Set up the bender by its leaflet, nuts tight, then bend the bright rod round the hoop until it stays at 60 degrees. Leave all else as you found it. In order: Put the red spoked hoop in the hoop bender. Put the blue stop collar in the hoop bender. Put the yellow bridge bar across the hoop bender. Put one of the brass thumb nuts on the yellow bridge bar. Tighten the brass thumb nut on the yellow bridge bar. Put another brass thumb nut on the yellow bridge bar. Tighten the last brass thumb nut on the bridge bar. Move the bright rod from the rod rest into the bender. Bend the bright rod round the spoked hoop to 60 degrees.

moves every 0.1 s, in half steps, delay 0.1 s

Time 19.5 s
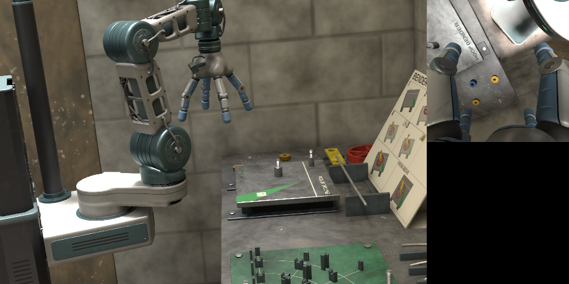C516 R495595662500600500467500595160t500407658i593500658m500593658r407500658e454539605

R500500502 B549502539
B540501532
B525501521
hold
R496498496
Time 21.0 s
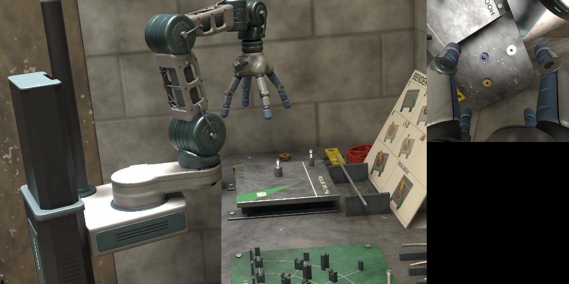C516 R526602678499600500481500598160t500407658i593500658m500593658r407500658e472538630

R618542505500546498500
R620542505500544498500
R622542505500544498500
R620544505500544496500
R620544505500546496500
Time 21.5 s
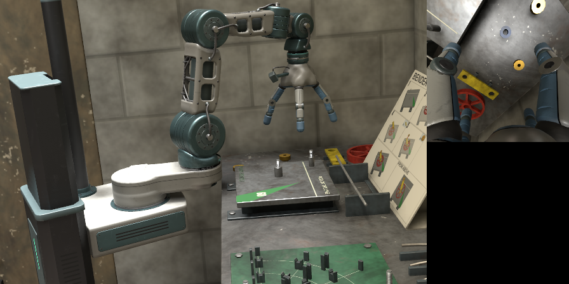C516 R557613679499600500520500598160t500407658i593500658m500593658r407500658e494540645

R620542505500546498500
R622544505500544498500
R620544505500544496500
R616542505500544496500
R610540505500540498500
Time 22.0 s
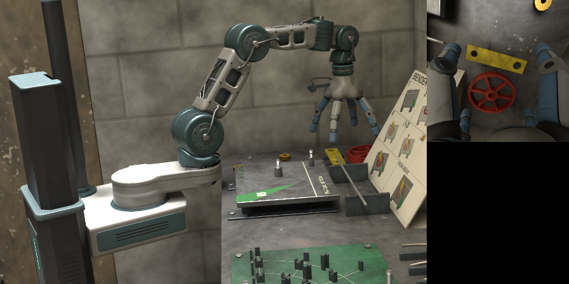C516 R588624680499600500557501582160t500407658i593500658m500593658r407500658e521555655

R588534503500532498500
R562524502500522496500
R532510501502512496500
hold
hold
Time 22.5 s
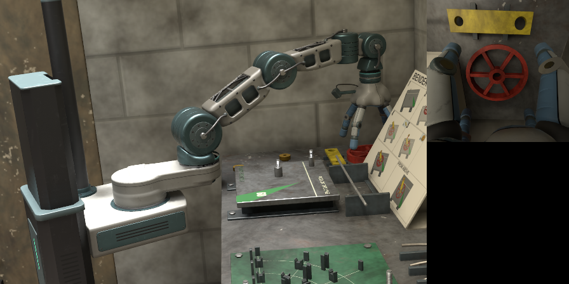C516 R602629680500600500571500571160t500407658i593500658m500593658r407500658e533571659

R500500500500500500500
hold
hold
R498514498t500501500i499500500m500499500r501500500
R496528496t500504501i494500502m500494502r506500502
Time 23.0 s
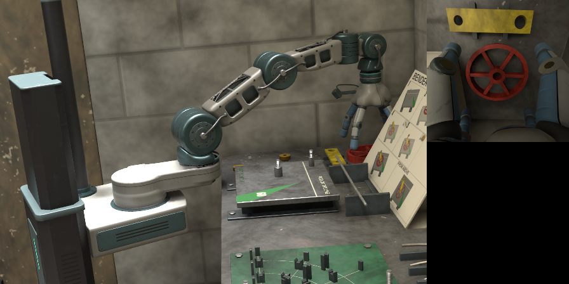C516 R601630680500600500571500571160t500407658i593500658m500593658r407500658e533571659

R496536496t500501500i499500500m500499500r501500500
R498536498t500505502i492500503m500492503r508500503
R498534502t500499499i501500499m500501499r499500499
R500528502
R500516500
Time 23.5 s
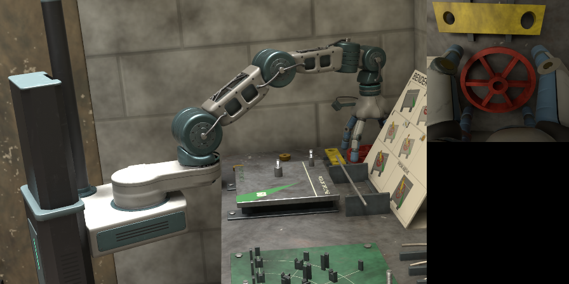C516 R601639680500600500571500571160t500409658i589500659m500589659r411500659e532570658

Ri502500499m500502499
hold
Rt500507500i495500500m500495500r505500500
Rt500513500i488500500m500488500r512500500
Rt500512500
Rt500512500i489500500m500489500r511500500
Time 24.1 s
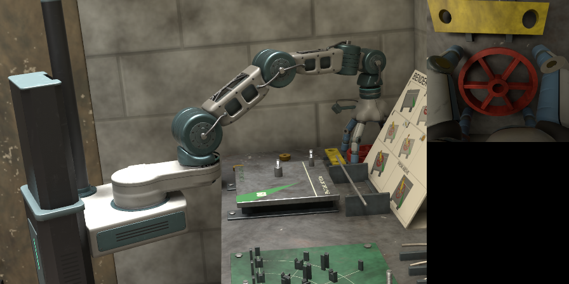C516 R601640679500600500571500571152t500415658i586500658m500586658r414500658e532570658

Rt500505500i490500499m500490499r510500499
Rt500501500i501500500m500501500r499500500
Rt500512501i483500502m500482502r517500502
Rt500526501i463500501m500462501r537500501
Rt500537499i446500495m500446495r554500495
hold
Rm500447495
Rt500534499i449500495
Rm500448495r551500495
R500496500
R500480500
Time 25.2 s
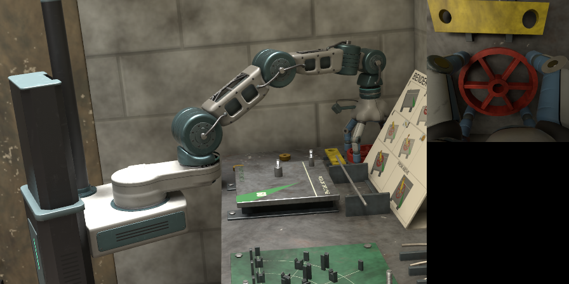C516 R601640679500600500571500571133t500425657i576500658m500577658r424500658e532570658

R496456500
R482422501
R464394499
R438392496500498498500
R418408486
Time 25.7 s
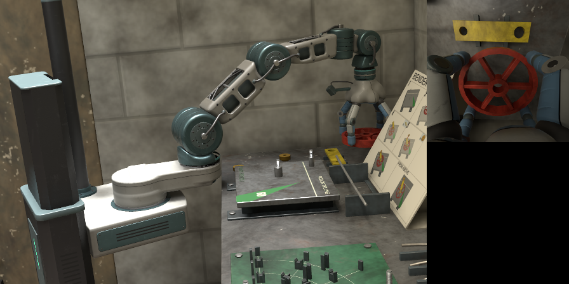C516 R596623679500600500571500571133t500425657i576500658m500577658r424500658e529564658

R405436461500498500500
R404460435500498502500
R406482417500498502500
R407492411500498502500
R409496409500498502500
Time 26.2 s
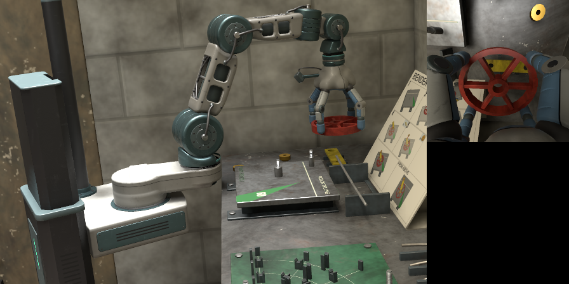C516 R572612666501600500569499572133t500425657i576500658m500577658r424500658e505543646

R411496406500498502500
R411494408500498502500
R411494408
R411496408498498502500
R413496408
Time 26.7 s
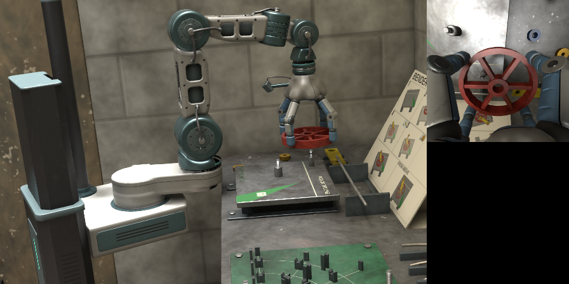C516 R546612639501600500568499574133t500425657i576500658m500577658r424500658e474538630

R415496412500498502500
R420496416
R436496434
R459494457498500502500i450500495m500449495r550500495
R481496479
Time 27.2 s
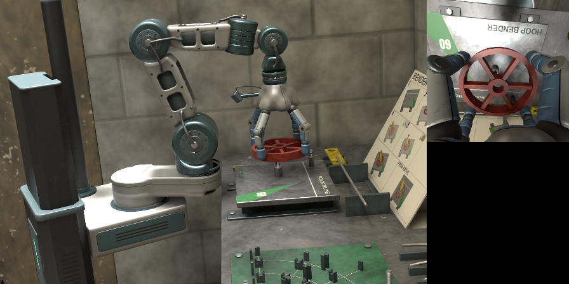C516 R528612621501600501567499574133t500425657i576500658m500577658r424500658e456541624

hold
hold
R500494502
hold
R500498502500498500500
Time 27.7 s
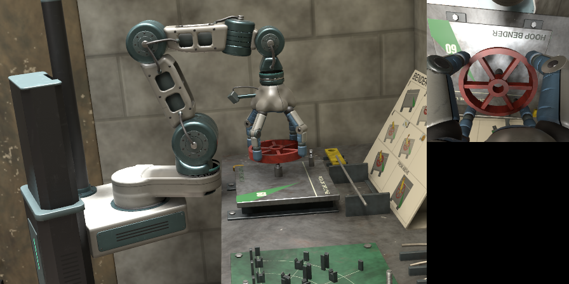C516 R527612620500600500567500574133t500425657i576500658m500577658r424500658e455541624

R502504504
R502506504500498500500
R500506502
R498506500
R498506500
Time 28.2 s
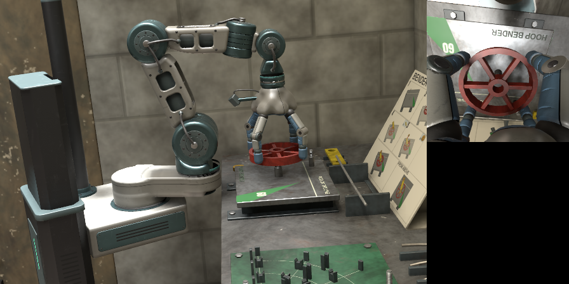C516 R527615621500600500566500575133t500425657i576500658m500577658r424500658e456541624

R500506500
R500506500
R500508500
R500508500
R500506500
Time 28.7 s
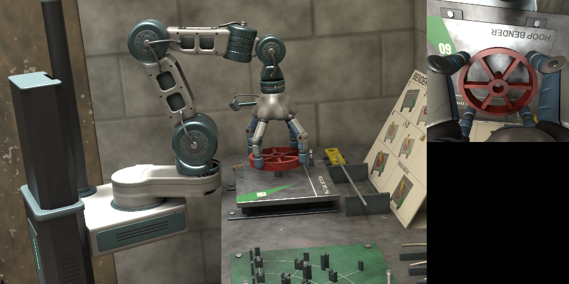C516 R528618621500600500566500575133t500425657i576500658m500577658r424500658e456541624

R498506500
R498506500
R500506500
R500508500
R500508500
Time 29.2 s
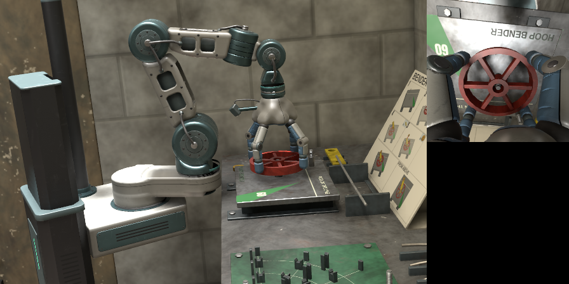C516 R528621621500600500566500575133t500425657i576500658m500577658r424500658e457541624

R498508500
R498506500
R498506500
R500506500
R500508500i451501496r549501496
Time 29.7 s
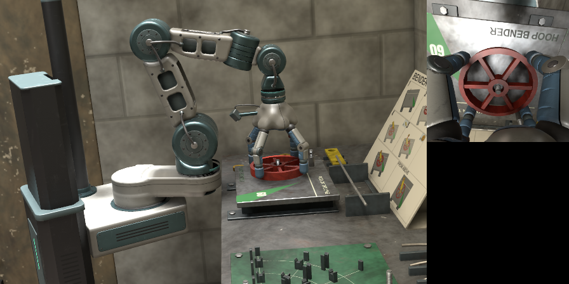C516 R528624621500600500566500575133t500425657i576500658m500577658r424500658e458541624

R498508500
R498506500
R498506500
R500504500
hold
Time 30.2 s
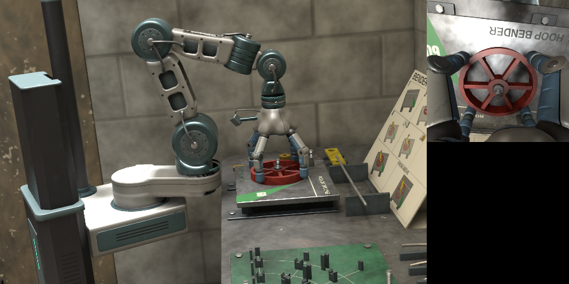C516 R528627621500600500566500575133t500425657i576500658m500577658r424500658e458540623

hold
R498502500t500522501i467501500m500466500r533501500
Rt500505501i492500501m500492501r508500501
Rt500498500i502500500m500502500r498500500
Rt500496500i504500500m500503500r497500500
Rt500492500i506500500m500506500r494500500
Rt500487500i513500500m500512500r488500500
Rt500490500i508500500m500510500r488500500
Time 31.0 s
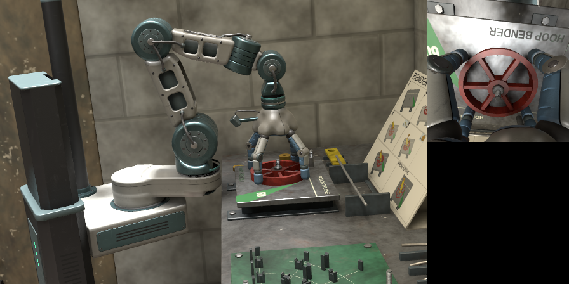C516 R527627621500600500566500575150t500416657i584500658m500584658r416500658e459540623

Rt500496500m500504500r495500500
R502494500
R502476502
R500462510t500508500i493500499m500493499r506500499
R499464538500496500500t500512500i490500499m500489499r511500499
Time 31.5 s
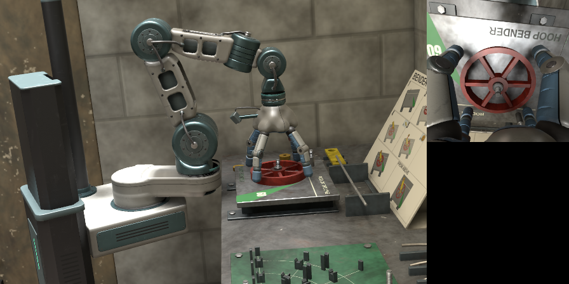C516 R527624621500600500566500575158t500412657i588500658m500588658r411500658e458540624

R500476570500494500500t500512500i490500500m500489500
R501496600500494500500t500512500i489500500m500488500r511500500
R499510618500494500500t500512500i488500500m500488500r512500500
R498516626500492500500t500512500i489500500m500488500r512500500
R500518624502490500500t500512500i489500500m500488500r512500500
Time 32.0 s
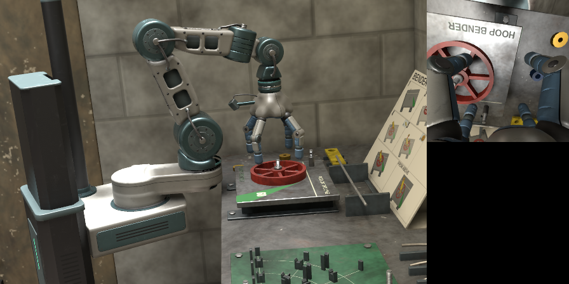C516 R528622648500600499561500579117t500433658i570500658m500569658r429500657e460540629

R499522614502492500500t500512500i489500500m500488500r512500500
R501528594502494500500t500512500i489500500m500488500r512500500
R500536558t500512500i489500500m500488500r512500500
R501536524502498500500t500512500i488500500m500488500r512500500
R500524504t500512500i488500500m500488500r512500500
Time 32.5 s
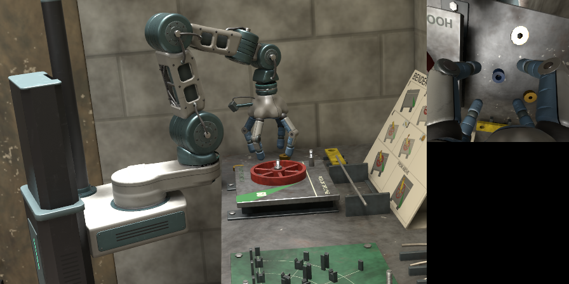C516 R527630668500600499558501582082t500451658i555500658m500553658r446500658e468538637

Rt500512500i488500500m500488500r512500500
R500500500t500513500i487500500m500488500r512500500
Rt500506500i487500500m500487500r512500500
Rt500506500i487500500m500489500r512500500
Ri494500500m500494500r505500500
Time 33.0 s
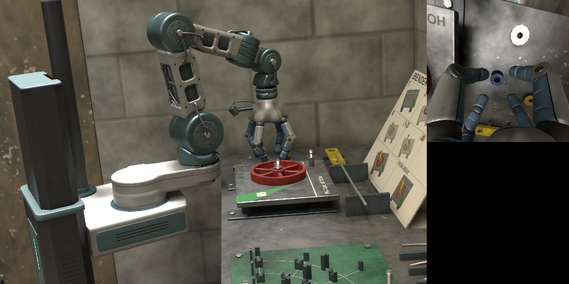C516 R527631668500600500557500582052t500466658i538500658m500537658r462500658e468538637

Ri495500500m500496500r505500500
hold
R502508498
R502520498
R502528498
R502530498
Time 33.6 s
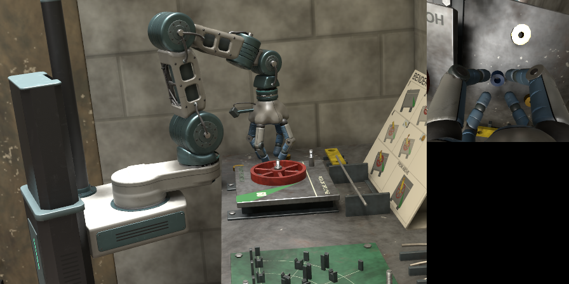C516 R528634668500600500557500582044t500469658i532500658m500531658r468500658e470538638

R502530498
R500526498
R500516500
R500506500
hold
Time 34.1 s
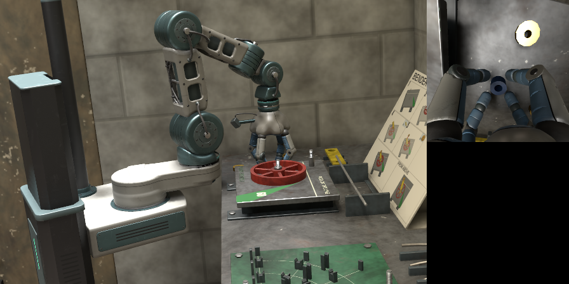C516 R528640668500600500557500582044t500469658i532500658m500531658r468500658e473538639

Rt500503500i496500500m500497500r503500500
Rt500513500i487500500m500487500r512500500
Rr512500500
Rt500505498i492500497m500493497r507500497
Rt500513493i479500489m500480489r520500490
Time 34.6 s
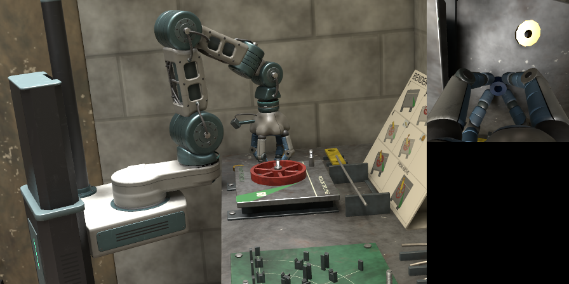C516 R528640668500600500557500582025t500478658i522500658m500523658r478500658e473538639

Rt500516490i475500485m500475485r524500486
Rt500516492i475500486m500474486r524500487
Rt500517491i472500484m500472484r526500485
R500500500t500518491i471500483m500471483r527500484
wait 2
R500480500
